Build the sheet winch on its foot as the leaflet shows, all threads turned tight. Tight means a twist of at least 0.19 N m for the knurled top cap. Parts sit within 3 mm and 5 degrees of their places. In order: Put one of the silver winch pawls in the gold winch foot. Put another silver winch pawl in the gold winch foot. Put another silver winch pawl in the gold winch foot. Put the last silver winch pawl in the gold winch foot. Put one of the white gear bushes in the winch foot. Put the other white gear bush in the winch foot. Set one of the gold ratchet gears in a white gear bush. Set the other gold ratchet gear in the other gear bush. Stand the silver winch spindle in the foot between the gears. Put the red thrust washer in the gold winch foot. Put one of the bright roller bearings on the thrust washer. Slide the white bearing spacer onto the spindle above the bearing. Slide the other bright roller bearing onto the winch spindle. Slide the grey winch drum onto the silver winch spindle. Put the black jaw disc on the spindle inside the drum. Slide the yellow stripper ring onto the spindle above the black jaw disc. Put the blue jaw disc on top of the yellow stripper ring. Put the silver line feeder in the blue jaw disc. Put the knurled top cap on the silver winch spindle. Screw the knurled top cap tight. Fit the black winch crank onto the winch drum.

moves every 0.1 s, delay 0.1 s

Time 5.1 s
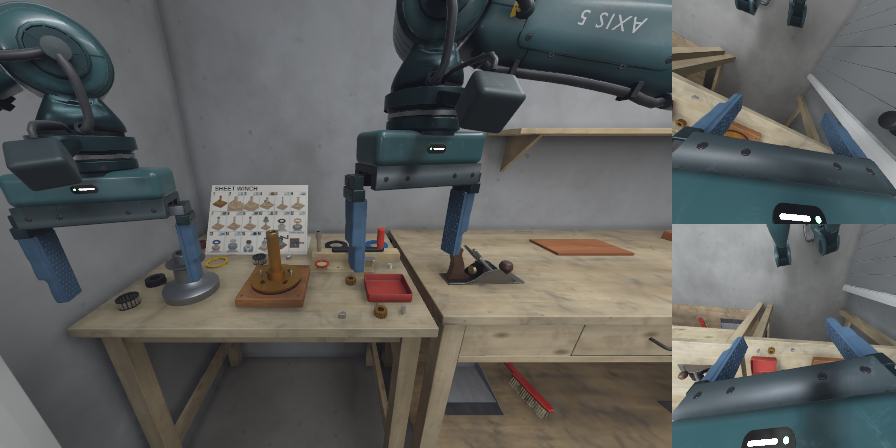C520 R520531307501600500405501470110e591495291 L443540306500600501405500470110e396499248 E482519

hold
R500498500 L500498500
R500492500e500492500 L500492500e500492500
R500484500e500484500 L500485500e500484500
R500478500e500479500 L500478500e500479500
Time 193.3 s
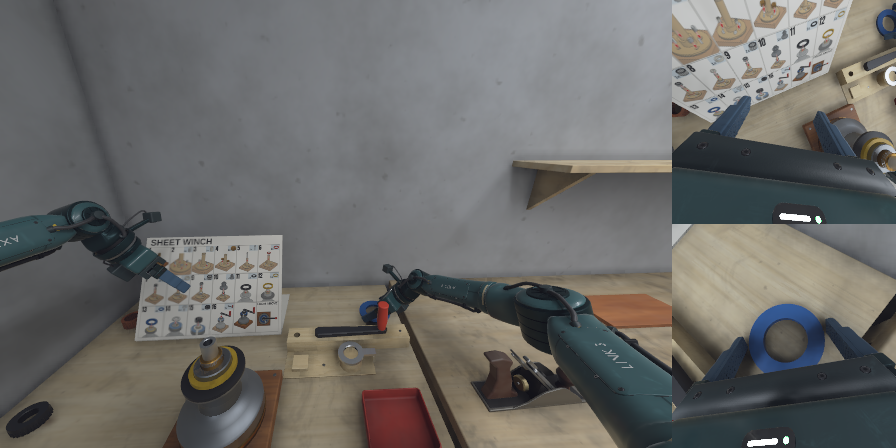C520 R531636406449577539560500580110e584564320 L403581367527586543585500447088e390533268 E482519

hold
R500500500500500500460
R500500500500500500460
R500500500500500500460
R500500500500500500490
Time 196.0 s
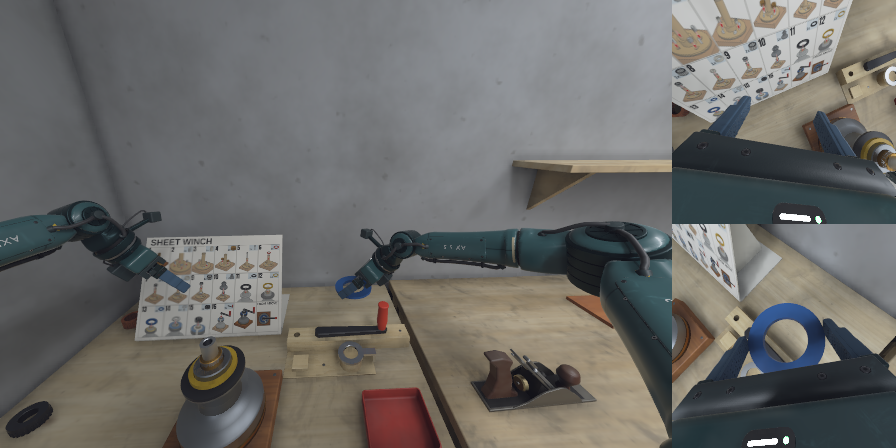C520 R509597386446577535553499585103e592535316 L403581367527586543585500447088e390533268 E482519

R468482462499497500500
R466482464500497500500
R464481466500496500500
R463482468
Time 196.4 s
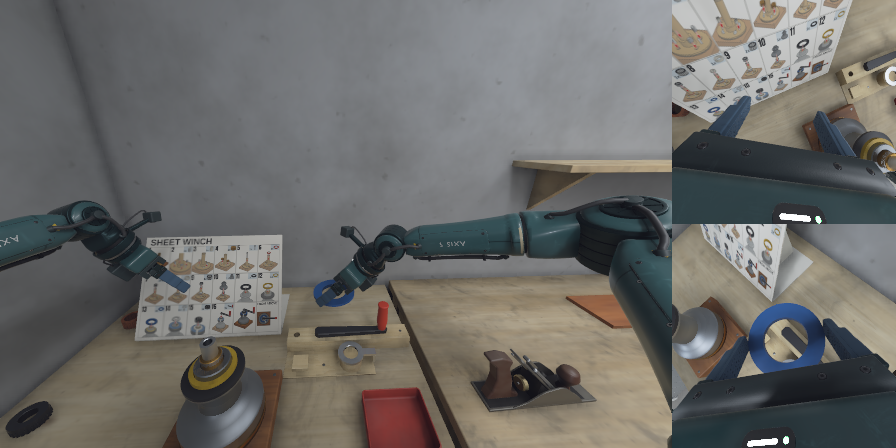C520 R493588368444576532549500587103e587524315 L403581367527586543585500447088e390533268 E482519

R461482471500497500500e475479503
R459482473500496500500e470478503
R457482475 L500500500
R457483475500497500500
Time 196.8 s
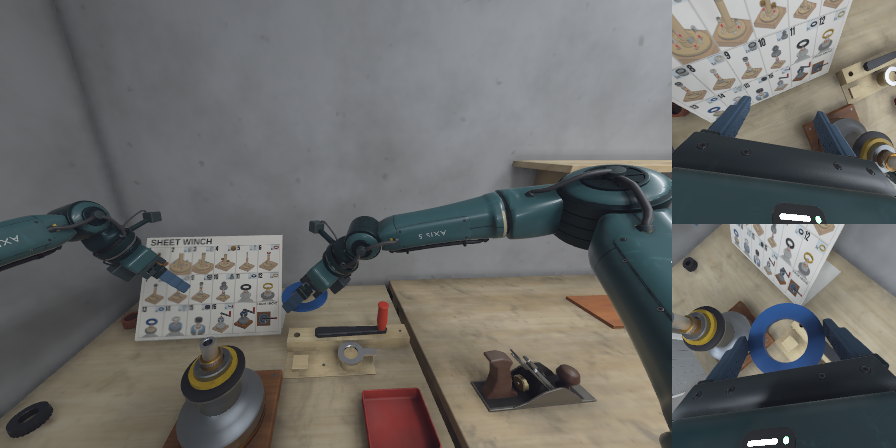C520 R476580356442576529545500589103e575515316 L403581367527586543585500447088e390533268 E482519

R458486472500497500500
R460489470500497501500
R462492466
R465495463500498500500e466483492
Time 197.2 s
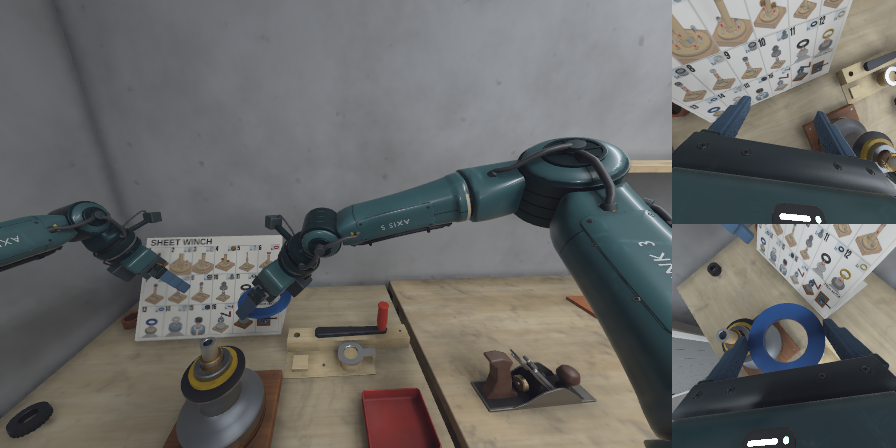C520 R460575345441576527542500591103e564511316 L403581367527586543585500447088e390534268 E482519

R469499463500497500500e468485491
R473503466
R481507476
R489513485500499500500
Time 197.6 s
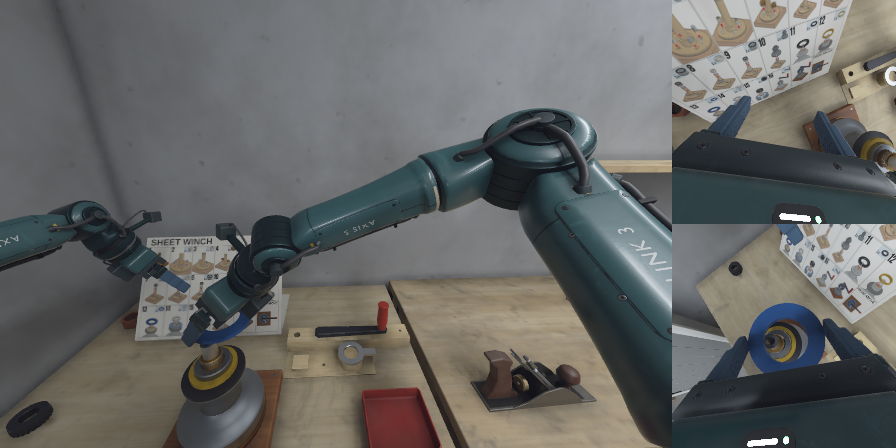C520 R446574329440576525539500592103e550504313 L403581367527586543585500447088e390533268 E482519

R495521494
R499526498
R500524500
R500519500
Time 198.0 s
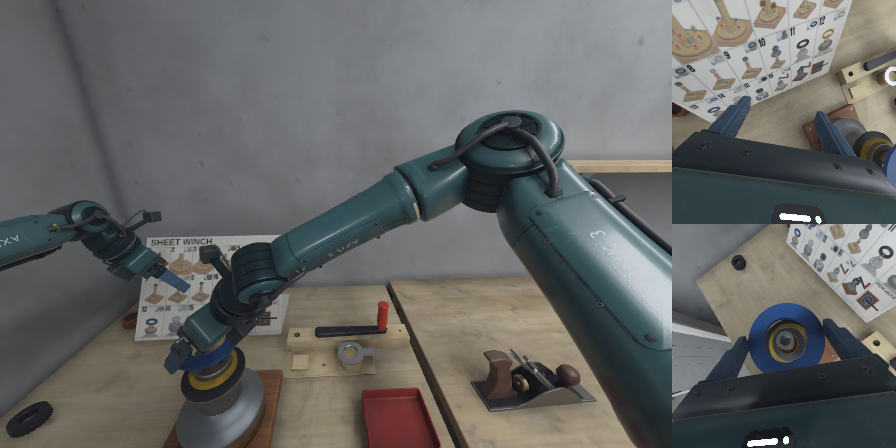C520 R443582325440576525538500592103e544506313 L403581367527586543585500447088e390533268 E482519

R500511500e496503501
R501504500
hold
hold
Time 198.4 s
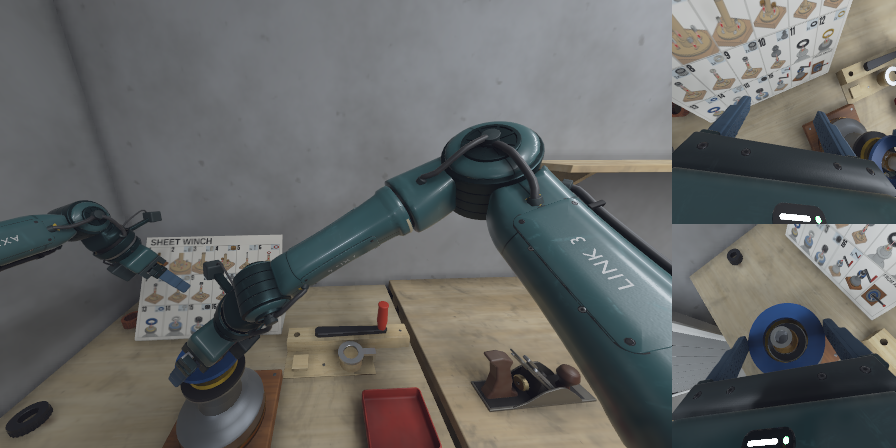C520 R443588325440576525538500593103e542508314 L403581367527586543585500447088e390533268 E482519

R500503500
R500507500
R500508500
R500505500
